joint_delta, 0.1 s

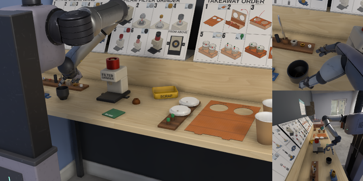R joints 97 -1 43 126 10 76 9, 344 143 93, 14 67 -73, 98 -21 -1, 76, tips 12 -5 104, 20 84 105, 5 84 106, -8 34 55. Torso joints 829. Base. Camera -827 -889 603, 81 47 -35, 49 -87 -5

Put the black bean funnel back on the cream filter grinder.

R477488485488459511515501t500500500r500500500 B500500500
